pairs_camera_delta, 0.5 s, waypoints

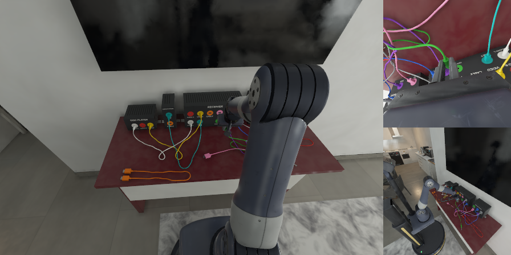R 178 3 803, 1 38 92, -100 -2 2, 13. Base. Head -6 46. Camera 676, 0 -70 -72

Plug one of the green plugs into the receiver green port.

position x=-18 y=-7 z=+68 rotation rx=+0.4 ry=-3.8 rz=-4.0 grip=-13 | base forward=+0 left=+0 turn_left=+0.0
